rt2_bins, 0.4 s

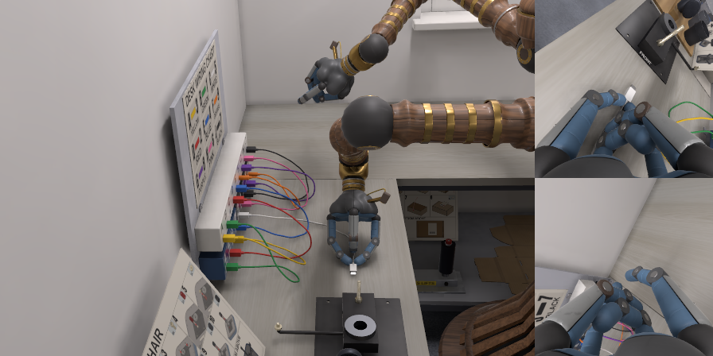R 732 -322 243, 73 -26 -63, -59 22 -78, 0, tips 0 27 136, 17 0 179, 0 -26 93, -17 0 178. L 558 185 12, -4 73 -68, -4 68 74, 0, tips 0 -27 137, 11 3 175, 0 26 94, -12 3 175. Base. Camera 508 1443 962, 17 -85 -49, -98 -17 -6

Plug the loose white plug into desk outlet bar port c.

0 128 128 128 128 128 128 255 128 128 128 128 128 128 128 128 128 128 128 128 128 135 139 128 128 128 255 128 128 128 128 128 128 128 128 128 128 128 128 128 128 128
